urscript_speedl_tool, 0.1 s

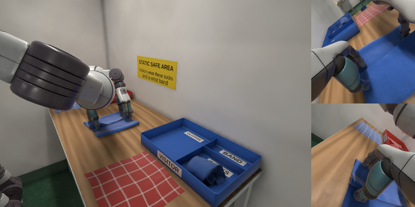R -346 450 859, -5 100 7, -58 -9 81, 81, tips 21 6 153, 30 108 155, 6 107 154. L -195 445 960, 0 100 -1, -59 0 81, 44, tips 21 -26 153, 30 -90 155, 6 -91 154. Base. Camera 477, 0 36 93, 100 -1 0

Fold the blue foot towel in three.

speedl(in_tool([-0.006, 0.006, 0.000, 0.12, -0.03, 0.00]), a=5) # right
rq_move(86) # right
set_thumb([0.000, 0.000, 0.000]) # right
set_index([0.000, 0.000, 0.000]) # right
set_middle([0.000, 0.000, 0.000]) # right
speedl(in_tool([0.000, 0.000, 0.000, 0.00, 0.00, 0.00]), a=5) # left
rq_move(160) # left
set_thumb([0.000, 0.000, 0.000]) # left
set_index([0.000, 0.000, 0.000]) # left
set_middle([0.000, 0.000, 0.000]) # left
set_base([0.000, 0.000, 0.00])
